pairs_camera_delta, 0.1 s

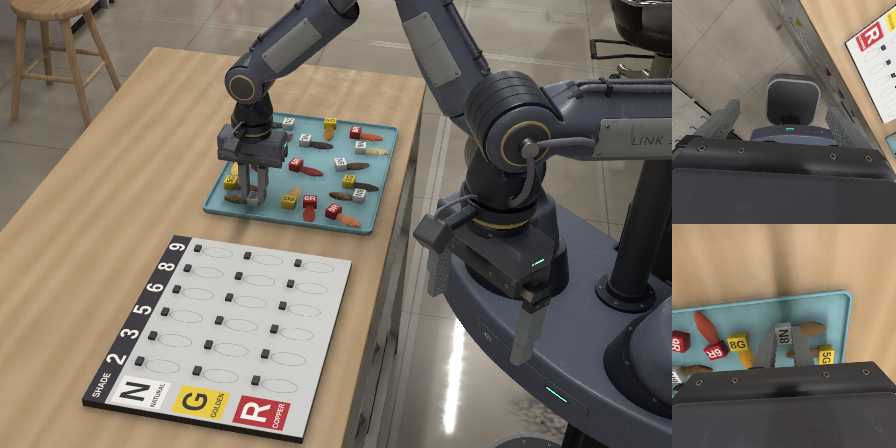R -143 -54 1546, -3 81 59, -98 -15 15, 19. L 142 92 884, -3 80 60, -59 -49 64, 110. Camera 1748, 3 -80 -59

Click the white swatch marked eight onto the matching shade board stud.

R: position x=+1 y=-13 z=-10 rotation rx=+0.0 ry=-0.1 rz=+0.1 grip=-19 | L: position x=+0 y=+0 z=+0
